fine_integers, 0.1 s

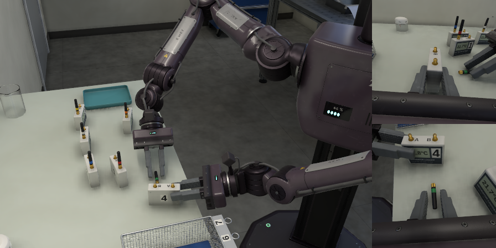R 376 -431 16, 58 46 -67, 62 -78 0, 22. L 431 -335 38, 49 -85 -21, -87 -50 0, 24. Camera 1002 8 692, -73 -40 -56, -49 87 1
37567,-43110,1551,-25021,-8777,-11119,2236,43132,-33455,3797,17698,-10205,14335,2437

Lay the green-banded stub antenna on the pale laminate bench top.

37576,-43077,1550,-25022,-8779,-11118,1890,43129,-33452,3802,17688,-10204,14349,0
